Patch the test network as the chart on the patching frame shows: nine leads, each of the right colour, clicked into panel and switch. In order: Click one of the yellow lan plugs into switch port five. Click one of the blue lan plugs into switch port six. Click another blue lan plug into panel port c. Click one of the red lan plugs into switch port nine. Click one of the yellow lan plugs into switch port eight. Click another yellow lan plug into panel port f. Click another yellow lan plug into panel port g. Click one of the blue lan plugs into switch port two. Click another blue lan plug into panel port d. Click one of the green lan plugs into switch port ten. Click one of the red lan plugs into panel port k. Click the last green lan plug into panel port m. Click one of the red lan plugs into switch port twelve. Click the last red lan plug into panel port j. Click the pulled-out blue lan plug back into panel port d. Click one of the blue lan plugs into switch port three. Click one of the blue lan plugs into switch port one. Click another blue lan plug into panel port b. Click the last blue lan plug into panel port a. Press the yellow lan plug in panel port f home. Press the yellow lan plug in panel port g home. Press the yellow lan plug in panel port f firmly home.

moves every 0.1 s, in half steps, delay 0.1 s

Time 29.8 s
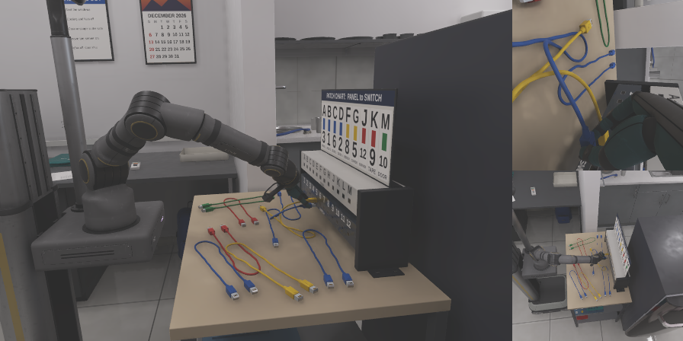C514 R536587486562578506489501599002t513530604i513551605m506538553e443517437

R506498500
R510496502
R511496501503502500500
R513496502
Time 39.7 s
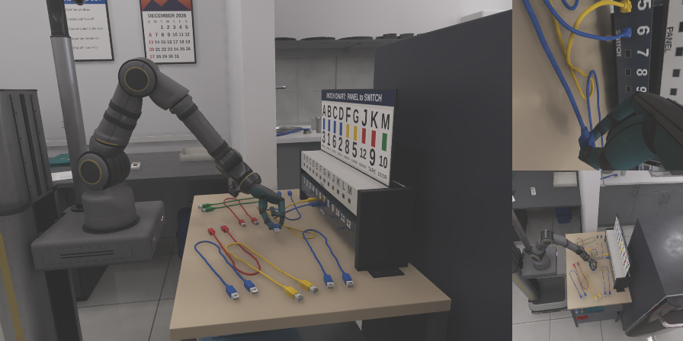C514 R512590459511579439598500517002t513529604i513551605m506537555e431495466

R515444582500430500500m500500498
R516450583500428500500
R515452582501426502500
R514454583501426502500
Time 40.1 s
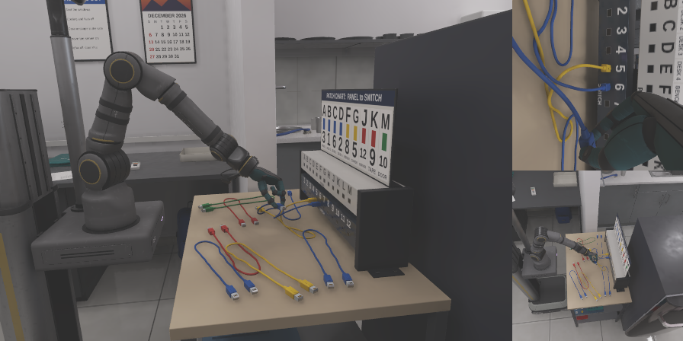C514 R516580474535578449582500557002t512529604i513551605m506537553e421490468

R514454583501426502500
R514456580501428502500
R518452579501428502500
R521448580501428502500
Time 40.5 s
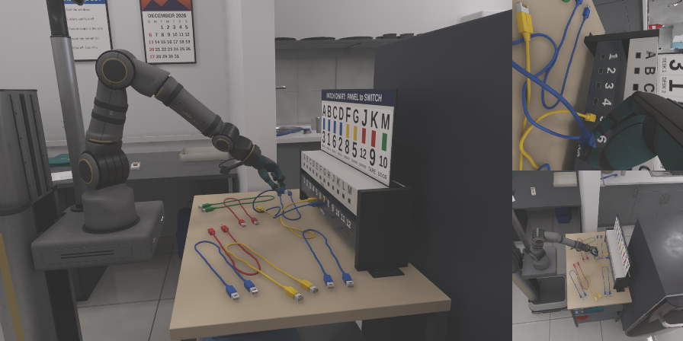C514 R518574487550579464558500582002t512529604i513551605m506537553e419490464

R523446578503428500500e534530429
R524446580502426499500
R527452580503428500500
R532460578503430500500
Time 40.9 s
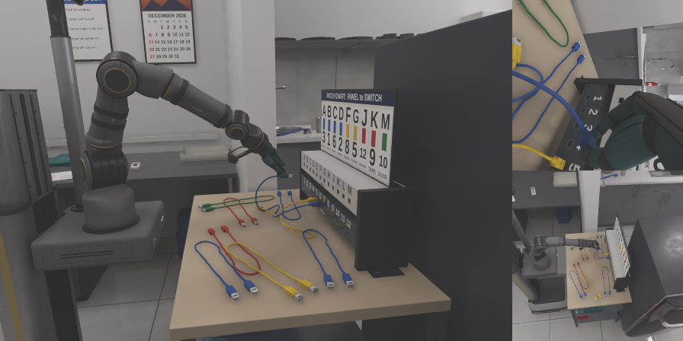C514 R521566500559579486522501598002t512529604i513551605m506537553e423494454

R545484564503444500500
R556508550502458499500t503513495m500501499
R555524530500476500500
R544526517500488500500
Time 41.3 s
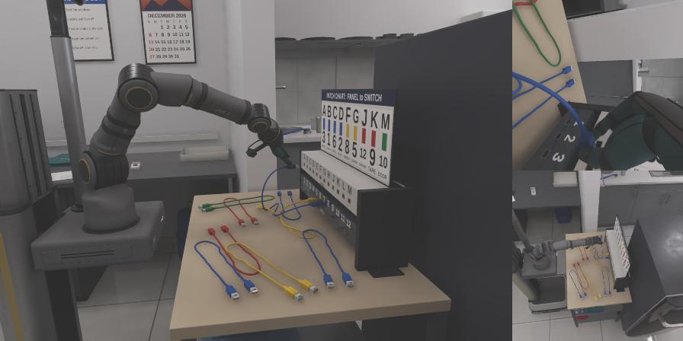C514 R528563511560580505492500600003t513529604i513551605m506537553e435502449

R528518508
hold
R506504500
hold
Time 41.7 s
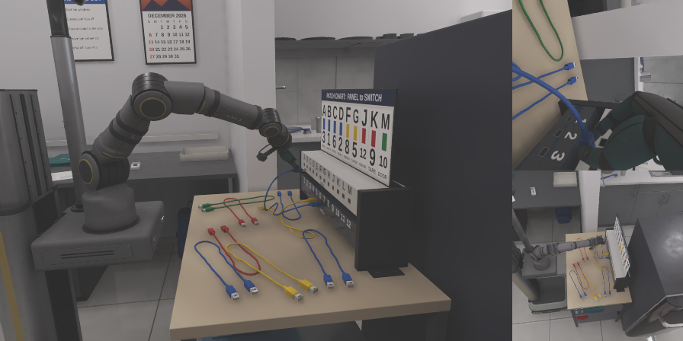C514 R533566512560580507489500599003t513529604i513550605m506538552e442507450

hold
hold
hold
hold
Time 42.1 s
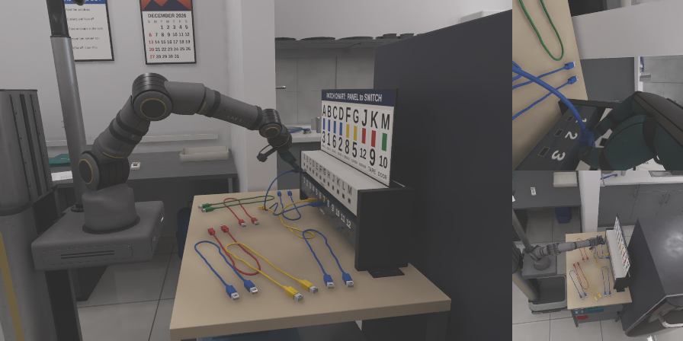C514 R533567512560580507489500599003t513529604i513550605m506538552e442507450

hold
hold
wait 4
R503498500504500499500
R508496501509500498500
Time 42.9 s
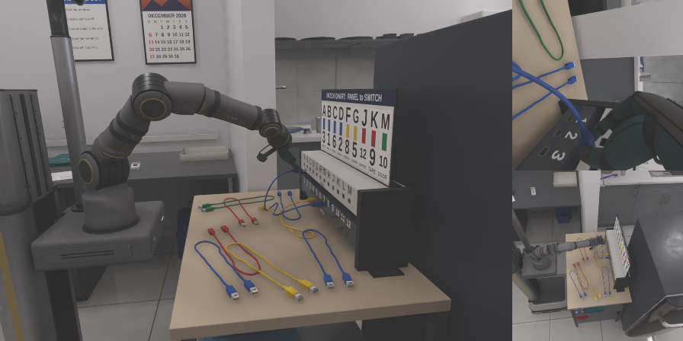C514 R533567512560580507489500599003t513529604i513550605m506538552e442507450

R511496501511500498500
R514496501513500497500
R514498501
R514500501507500499500
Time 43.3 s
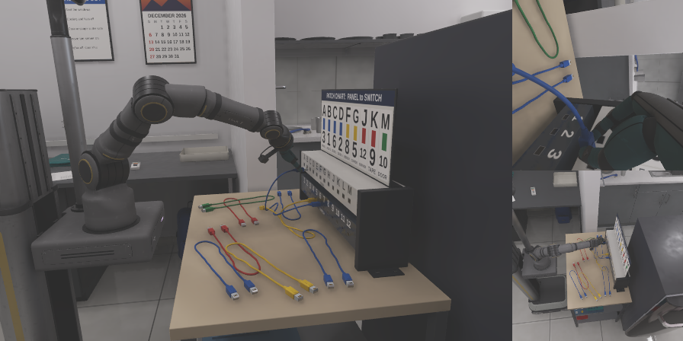C514 R535566513561578512489494599003t513529604i513550605m506538552e444510447

R513500500
R511500501
R508500501499498498500
R508500501496494498500
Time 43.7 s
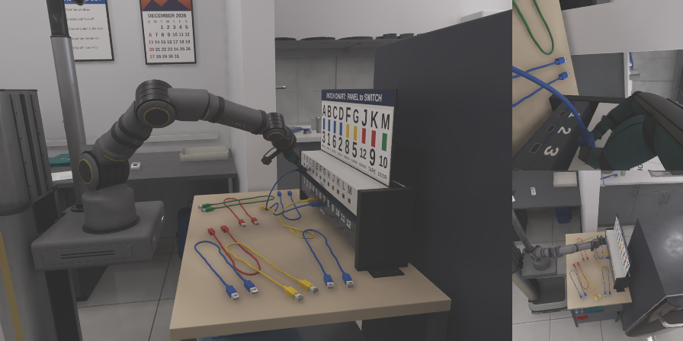C514 R536566513561578513489492599003t513529604i513550605m506538552e445511447

R509500498493492498500
R510500497493490498500
R511500498493492498500
R511500498493492498500
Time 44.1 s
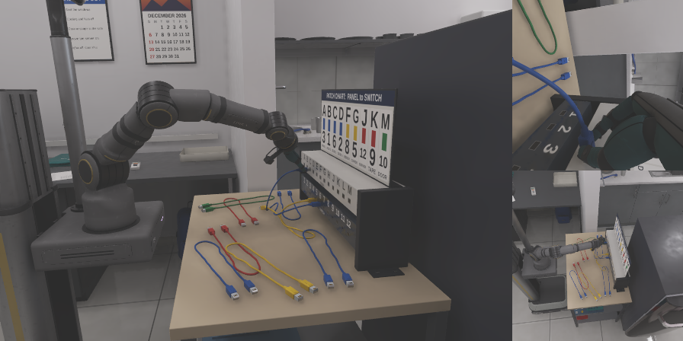C514 R537566513561578513485495599003t514529604i513550605m506538552e446512448

R514500498
R514500498496496498500
Rt499513496
hold
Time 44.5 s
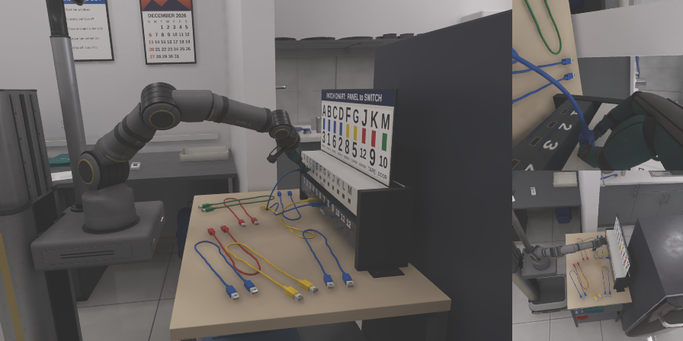C514 R538566513561578513481498598003t515529604i513551605m506538552e447513450

hold
R507502499500500500500
Rt499518493i503482493m500500501
R509502498497494500500t501529485i506471484
R509502495494490500500t502535480i507466479
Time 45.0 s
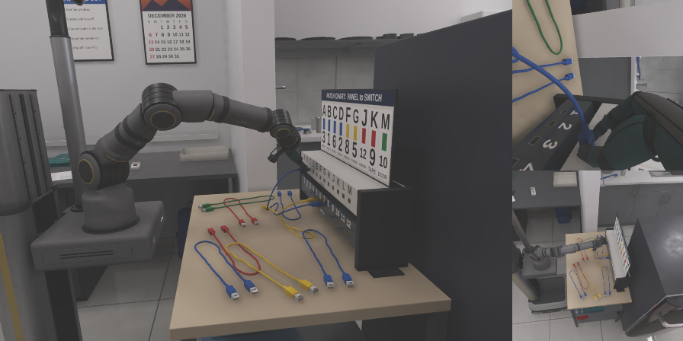C514 R538566513561578513480498598002t515529604i513551605m506538552e448513450

R512502495493488498500i507466478
R513502497493488498500t502534480
R516502497492490497500
R519502497492490497500
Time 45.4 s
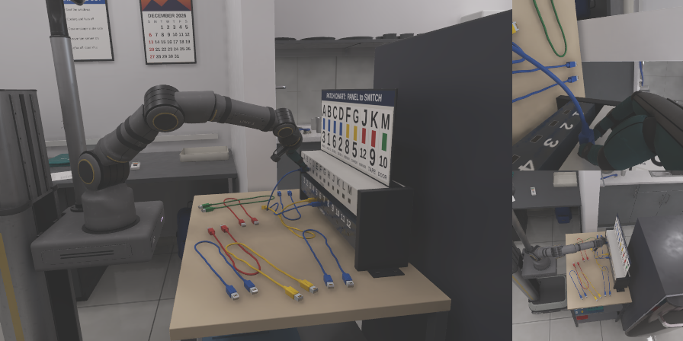C514 R539566513561578515475501597001t515531604i514551605m506538553e449514451

R519502497492490497500
R521502497493492498500
R521504497493492498500
R520502496493492498500
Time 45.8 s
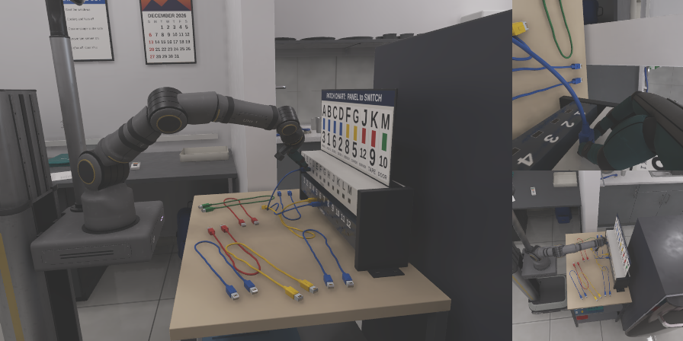C514 R540566513560578515469506595001t517531603i514551605m506538553e451516453

R522502495492492497500
R522504495492492497500t499532481i507465478m500500499
R522504495
Rt500532480
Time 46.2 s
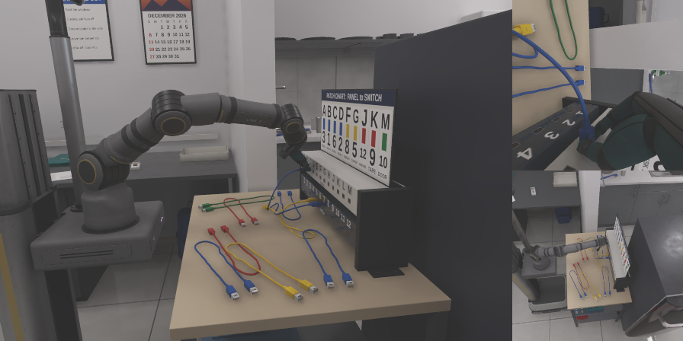C514 R541566513560578515464510593000t519533603i513552605m506538553e453517455

hold
hold
hold
Rt498528483i507464478
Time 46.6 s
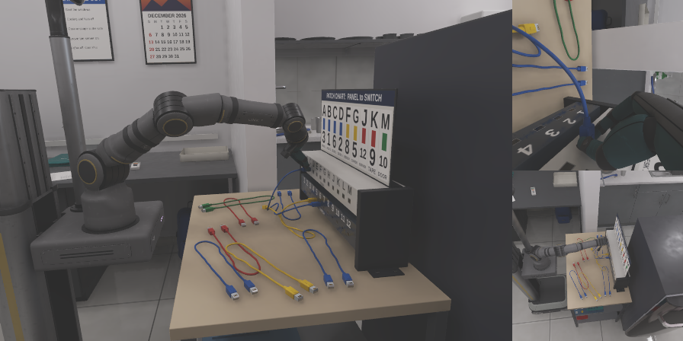C514 R541566513560578515463511592000t521534602i513553605m506538552e453518455

R507506496t498515494i503481493
R503506495t499500500i500499500
Rt500499500i500501500
R505504496t500498500i501501500
R492492497t500497500i501500499
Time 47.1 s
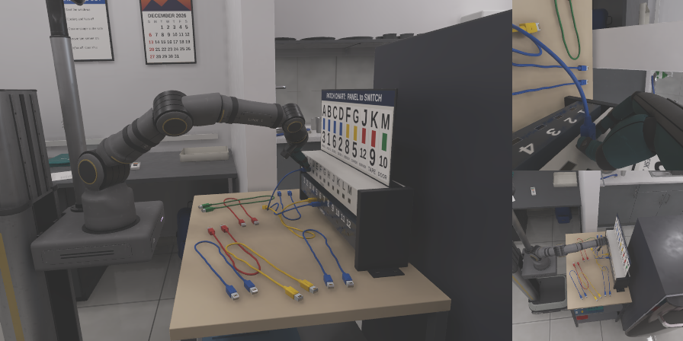C514 R542566512561578515463511592001t521534602i512556606m506538552e452517455

R476480497t500496500i501501499
R461468497t497492501i500502499m500499504
R451462498t494492502m500499505
R453466498t493493502m499500506
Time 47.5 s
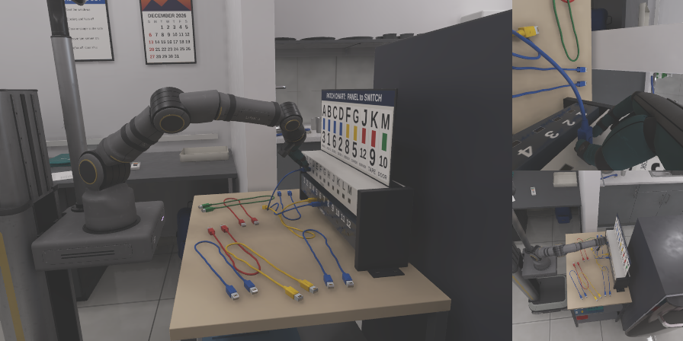C514 R539564512561578515464511592006t521529602i513558605m506537553e450514453

R462474499i500499500m499500505
R477484498m500500505
Rm500499503
R496496498t499499500m500500502
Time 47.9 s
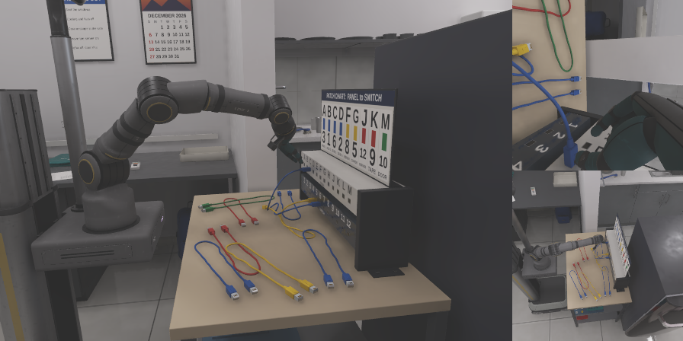C514 R533559512561578514464511592012t514523604i513558605m505537560e444509451

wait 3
Rt499502500
Rt500504500i500497500
Rt500504500
Rt500504500
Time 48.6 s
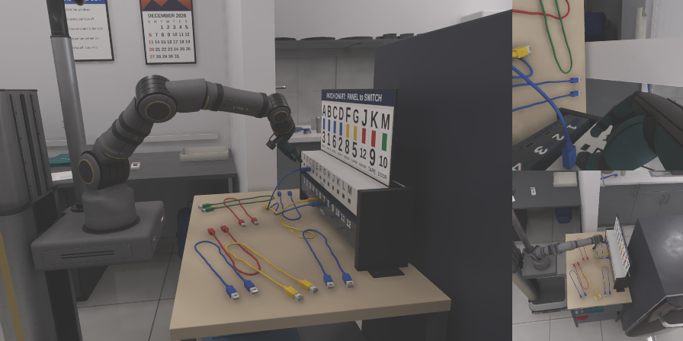C514 R532559512561578515464511592011t513523604i513557605m505537562e444508451

Rt500503500i500497500
Rt500503500
Rt500503500i500497500
Rt500503500i500497500
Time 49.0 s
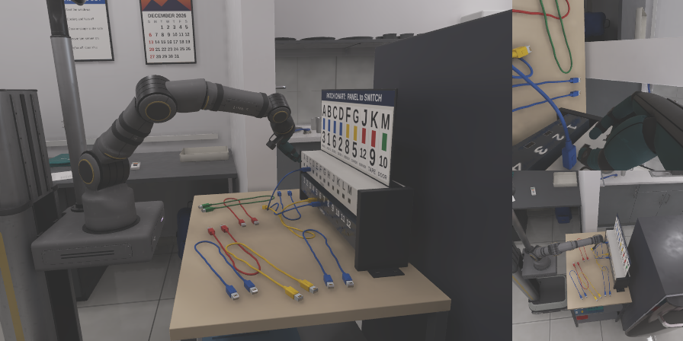C514 R532559512561578515464511592005t513527604i513554605m505537562e444508451

Rt500503500i500497500
Rt500503500i500497500
Rt499503500i500497500
Rt499503500i500496500
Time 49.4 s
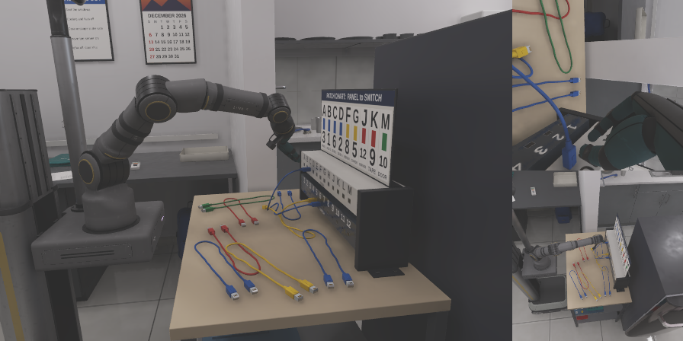C514 R532559512561578515464511592000t513531604i513550605m505537562e444508451

Rt499504500i500496500
Rt500504500i500496500
Ri500496500
Ri500496500
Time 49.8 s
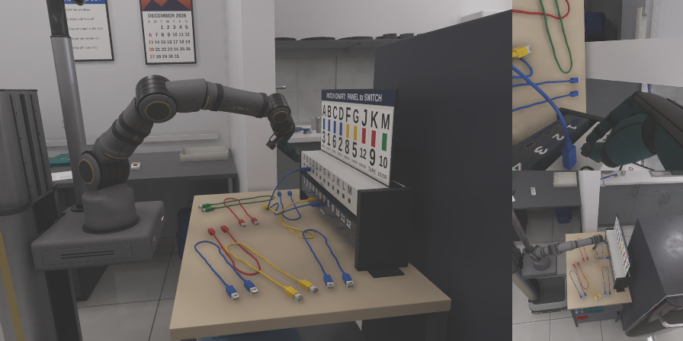C514 R532559512561578515464511592000t512535604i514546605m505537562e444508451

Rt501504499i501496499
Rt501509497i501491497m500500498
Ri501493497m500500497
Rt501505499i501496499
Rm500500497
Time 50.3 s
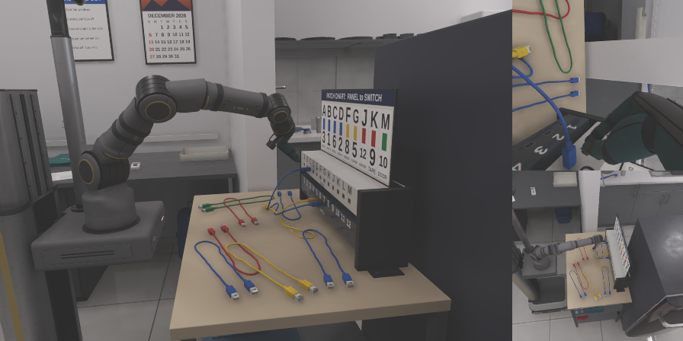C514 R532559512561578515464511592000t512536604i514544605m505537560e444508451

R500498500
R498496507501502502500
R493488519505510503500t500504498
R483476541512520505500i500496499m500500501e480472520
R473464563519532510500e466458532
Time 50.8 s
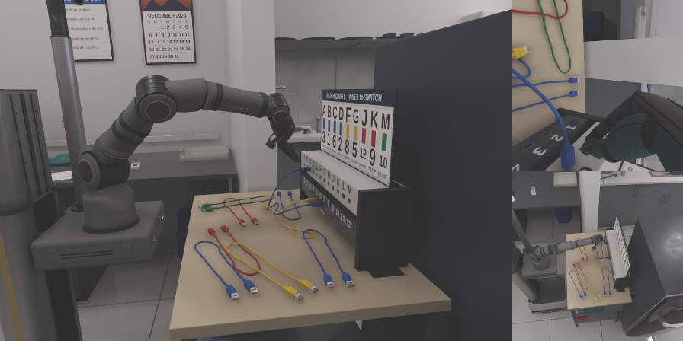C514 R532558513561578514465510593000t513536605i514545606m505537558e444508452

R461456584529546515500i501495498e453446543
R452452591535560520500e437438552
R444454591542574524500m500500499e420434561
R439460576549588526500e404434567
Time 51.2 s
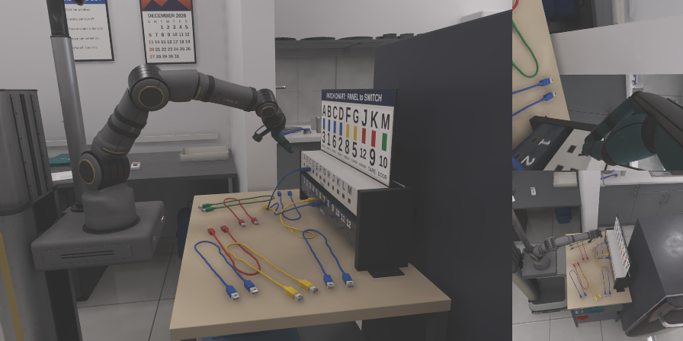C514 R526551526557581511490493599000t512536604i514544606m505537558e434498460

R438466554555600527500e388438570
R442474518561610524500i501496499e376446570
R446478483565618518500e367458567
R452482444567620511500i500496499e363472562
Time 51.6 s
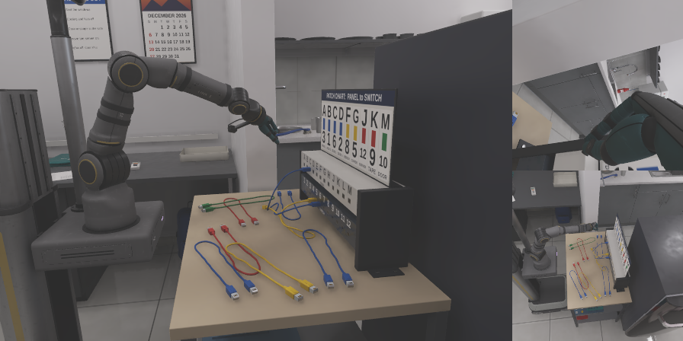C514 R517547534551586507537471588000t512536604i515545606m505537558e421490468

R454484413567620501500e365486555
R453482390564612492500
R454482379558602484500t501503498
R455482380550588481500
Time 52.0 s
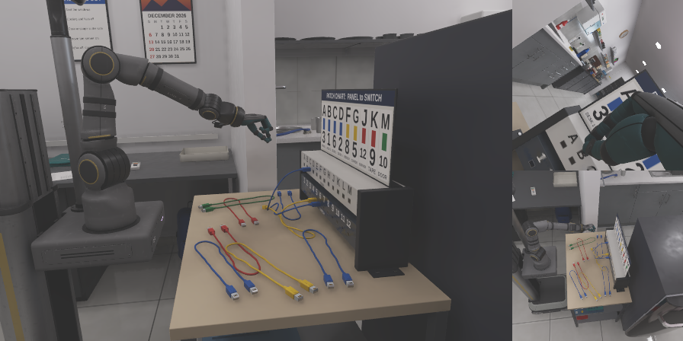C514 R509544524552585506579449534000t512536604i514545606m505537557e400487478

R461486396540572482500
R469490421528552486500i501497499
R481494450516532491500
hold
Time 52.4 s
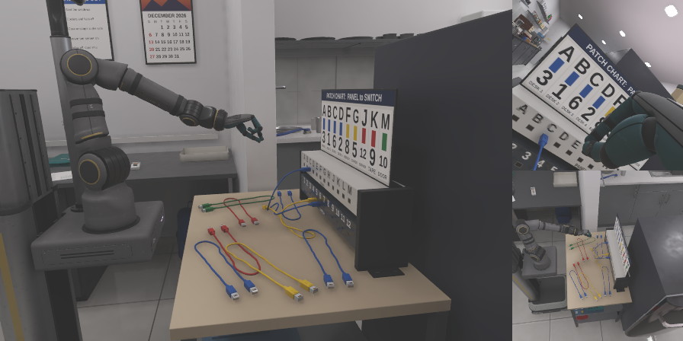C514 R502541506562578501577439482000t512535604i514544606m505537557e385489482

hold
hold
hold
hold
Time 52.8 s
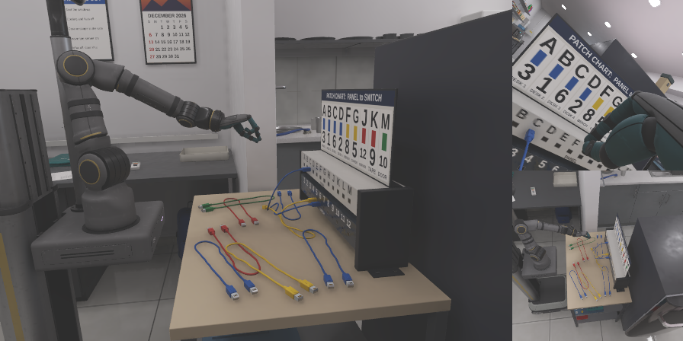C514 R502541504563577500575438478000t513535603i515544606m505537557e384489483

hold
hold
R504502499
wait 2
R502500499
hold
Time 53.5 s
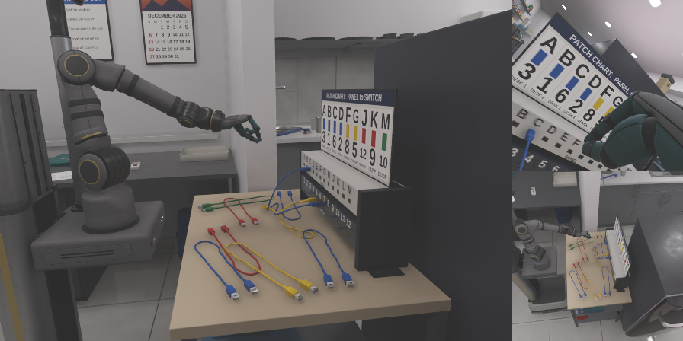C514 R502541505563577500576438478000t513535603i515544606m505537557e385489482

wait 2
R504498499504502499500
R511490498514508498500e515494490
R524482498531516497500t500503499e530490482
R537476494550528497500e547488475
R551476485567540495500e566488472
